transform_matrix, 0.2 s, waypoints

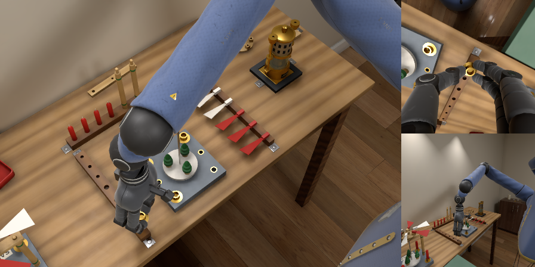R 590 244 940, -1 4 -100, -20 98 4, 12, tips 0 -15 176, 15 19 179, -15 20 178. Base. Camera 192 506 1972, 35 -42 -84, -76 -64 0
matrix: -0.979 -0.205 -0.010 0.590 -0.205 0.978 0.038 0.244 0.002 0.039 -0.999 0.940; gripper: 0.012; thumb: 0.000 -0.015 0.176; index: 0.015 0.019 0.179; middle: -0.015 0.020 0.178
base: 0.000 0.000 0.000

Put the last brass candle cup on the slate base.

matrix: -0.935 -0.355 -0.023 0.566 -0.355 0.934 0.030 0.212 0.011 0.036 -0.999 0.964; gripper: 0.000; thumb: 0.000 -0.012 0.175; index: 0.015 0.016 0.177; middle: -0.015 0.016 0.177
